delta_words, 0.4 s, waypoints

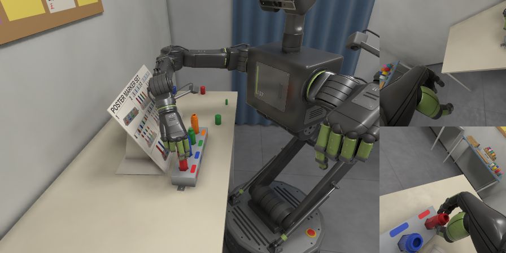R -69 491 627, 0 100 1, 31 1 -95, 20, tips 14 29 124, 24 65 125, 6 64 125, -10 41 58, -21 40 53. L 235 298 337, 0 100 1, 93 0 37, 27, tips 15 -17 125, 15 -75 125, 6 -44 74, -10 -41 66, -21 -39 59. Base. Camera 599, -4 53 85, 100 8 0

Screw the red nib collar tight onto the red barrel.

R right 2 down 1 cw 36 close 15t502514496i499493498m500493497r500501499l500501499 L right 0t500500500i500499500m500500500r500500500l500500500 B500500500
